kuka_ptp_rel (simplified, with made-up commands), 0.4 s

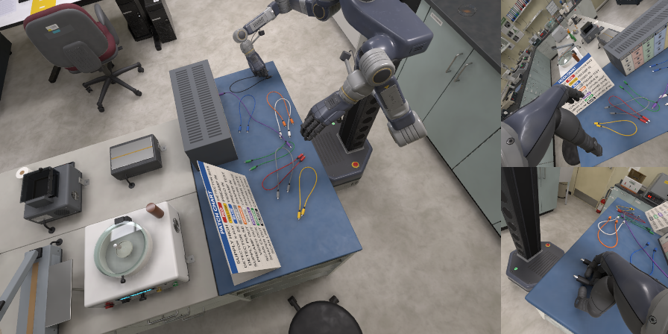R joints 63 70 -95 79 111 -89 -78, 386 -255 856, -26 -3 -97, -14 99 0, 11, tips 18 28 106, 18 66 108, 7 43 74, -10 40 66, -21 39 60. L joints 81 98 -30 86 90 -113 8, 377 433 1260, 0 0 -100, -100 0 0, 96, tips 15 12 123, 21 -106 124, 4 -106 125, -13 -107 122, -28 -104 102. Torso joints 566. Base. Camera 642 891 1994, -2 -47 -88, -96 27 -12

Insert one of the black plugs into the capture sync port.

R: PTP_REL {A1 -0.04, A2 -0.01, A3 0.00, A4 -0.10, A5 0.00, A6 -0.01, A7 -0.06}
R: GRIP(2.8)
R: SET_thumb({thumb_x -0.4, thumb_y 4.5, thumb_z -0.2})
R: SET_index({index_x 1.2, index_y -7.6, index_z -0.1})
